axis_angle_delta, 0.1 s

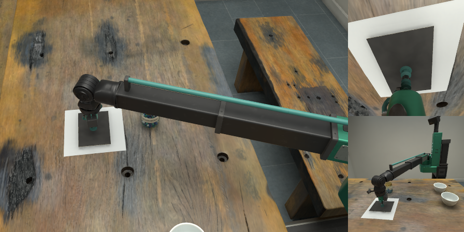R 477 948 9, 0 0 -100, 6 -100 0, 0. Camera -321 886 977, 64 -17 -75, -18 -98 7

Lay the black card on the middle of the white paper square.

position: 0.0 0.0 -0.9; rotation: 0.64 0.77 0.00 0.5
